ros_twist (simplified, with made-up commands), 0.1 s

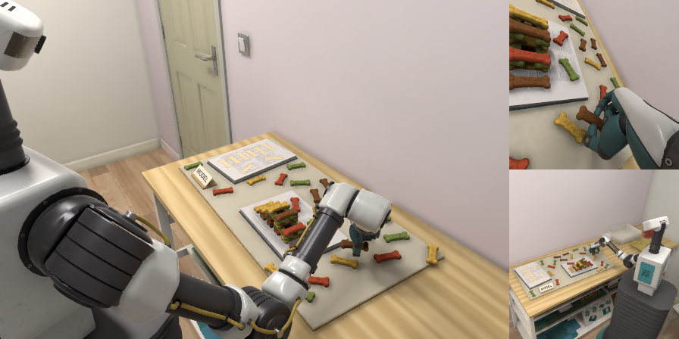R 598 -282 47, -1 0 -100, 92 40 -1, 7, tips 18 31 106, 18 62 108, 6 44 65, -10 42 58, -22 41 52. Base. Camera -132 -565 734, 66 55 -51, 61 -79 -5

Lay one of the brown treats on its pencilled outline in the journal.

twist: {linear: {x: 0.043, y: 0.029, z: 0.004}, angular: {x: 0.00, y: -0.03, z: -0.71}}
gripper: {position: 0.000}
thumb: {thumb_x: 0.000, thumb_y: 0.000, thumb_z: 0.000}
index: {index_x: 0.000, index_y: 0.000, index_z: 0.000}
middle: {middle_x: 0.000, middle_y: 0.000, middle_z: 0.000}
ring: {ring_x: 0.000, ring_y: 0.000, ring_z: 0.000}
little: {little_x: 0.000, little_y: 0.000, little_z: 0.000}
cmd_vel: {linear: {x: 0.000, y: 0.000}, angular: {z: 0.00}}
